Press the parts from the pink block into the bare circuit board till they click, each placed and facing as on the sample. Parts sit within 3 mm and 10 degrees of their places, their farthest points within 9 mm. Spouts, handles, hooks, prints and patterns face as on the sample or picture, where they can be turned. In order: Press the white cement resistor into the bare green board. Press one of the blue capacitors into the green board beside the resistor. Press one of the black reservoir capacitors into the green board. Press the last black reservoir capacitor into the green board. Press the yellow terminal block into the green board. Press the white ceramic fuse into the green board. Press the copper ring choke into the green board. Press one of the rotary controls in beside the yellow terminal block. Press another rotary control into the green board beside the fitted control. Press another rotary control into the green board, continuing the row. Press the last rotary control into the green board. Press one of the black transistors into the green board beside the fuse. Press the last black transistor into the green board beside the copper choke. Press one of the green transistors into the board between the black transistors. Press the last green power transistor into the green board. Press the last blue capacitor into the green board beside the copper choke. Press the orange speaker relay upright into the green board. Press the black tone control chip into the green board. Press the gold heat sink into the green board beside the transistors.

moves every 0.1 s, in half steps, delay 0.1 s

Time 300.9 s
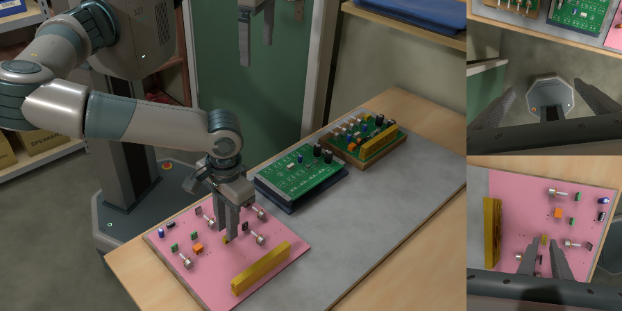C540 R492678399500600501436500577024e410588400 L513626510500600500453500411128e550571585

hold
hold
hold
R500506502
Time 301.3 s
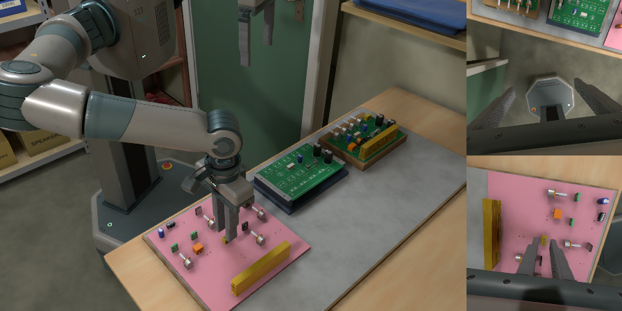C540 R492678399500600500436500577024e410588400 L513626510500600500453500411128e550570585

R500516502
R500522502
R500524502
R500518502
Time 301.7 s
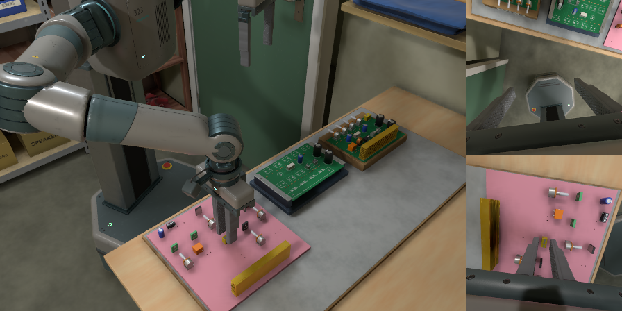C540 R492681399500600500436500577024e410589399 L513626510500600500453500411128e550570585

R500514502
hold
hold
hold
